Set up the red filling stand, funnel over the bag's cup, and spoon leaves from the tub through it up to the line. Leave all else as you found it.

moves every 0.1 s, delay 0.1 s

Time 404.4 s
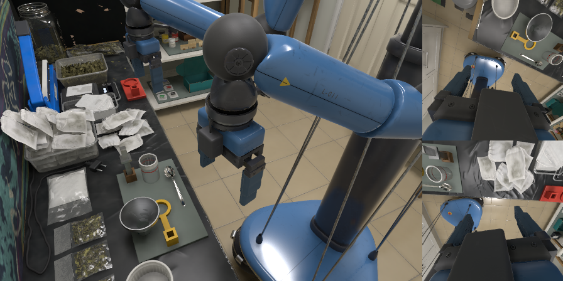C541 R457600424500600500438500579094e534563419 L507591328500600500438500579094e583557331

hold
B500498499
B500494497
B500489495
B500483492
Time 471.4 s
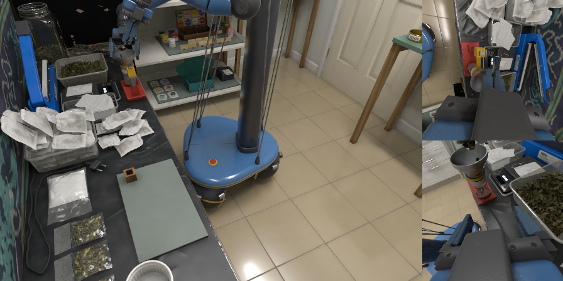C541 R410631528508553416400500491094e474562593 L426597489456584467416449481007e527564485

L500496505483507502500
L499496505483507503500
L499497505484507503500
L500498504487506502500
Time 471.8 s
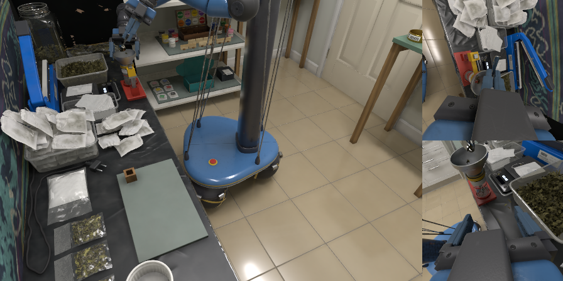C541 R410631528508553416400500491094e474562593 L426595491449571451418443504007e525563481

L500498503492504501500
L500499502496502500500
L500499501499500500500
hold
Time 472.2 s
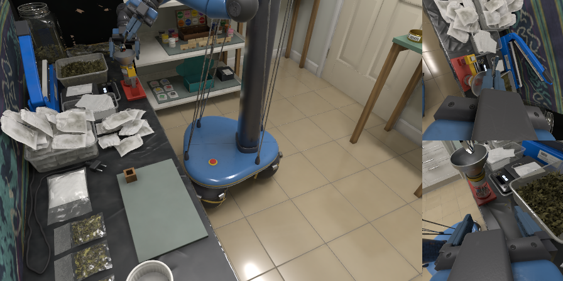C541 R410631528508553416400500491094e474562593 L426595492445564446419443514007e524563479

hold
hold
hold
L498499499502498500500
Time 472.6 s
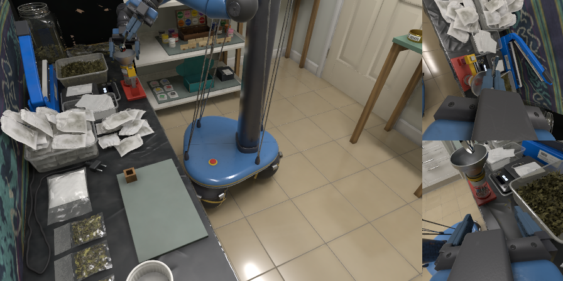C541 R410631528508553416400500491094e474562593 L426595492446565446419443514007e524563479

L496499498505495499500
L494498498509491499500
L491497499512488499500
L490497499513487498500
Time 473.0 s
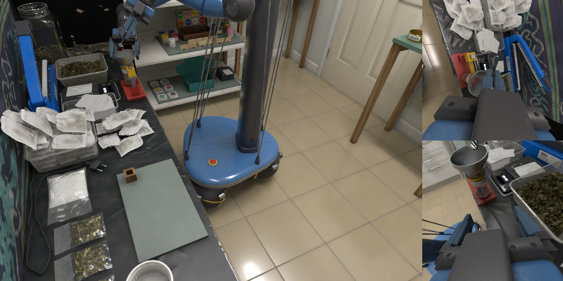C541 R410631528508553416400500491094e474562593 L424594491451570448418443500007e522564482

L490497499513487498500
L490497499513487498500
L488498499513487497500
L482502501512487496500
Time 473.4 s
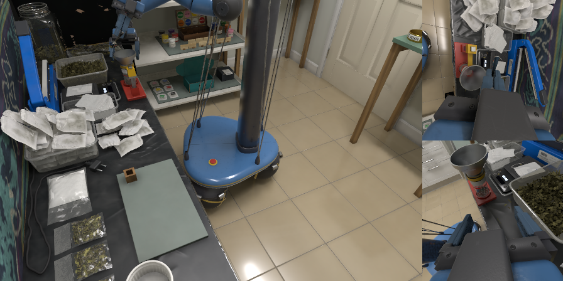C541 R410631528508553416400500491094e474562593 L419593491464582455419449472007e514566488

L476506504512487496500
L471510506512487495500
L468511506512486494500
L467511506511486494500
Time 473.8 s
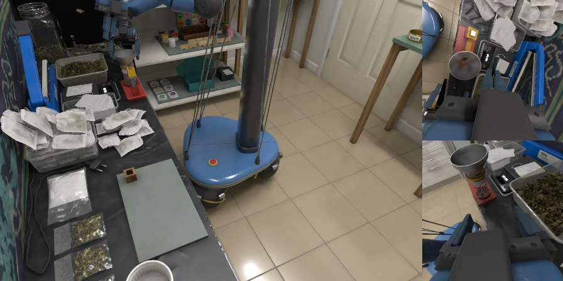C541 R410631528508553416400500491094e474562593 L408597493479591465423462448007e498566493

L468511507511487495500
L469512507512487495500
L469514507512487494500
L471521508511488493500
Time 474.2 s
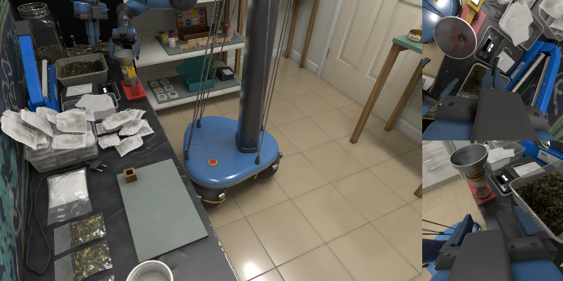C541 R410631528508553416400500491094e474562593 L394602496494597479434480428007e478561496

L475530509510489492500
L479538509508491493500
L483541510506494495500
L486537509504497498500
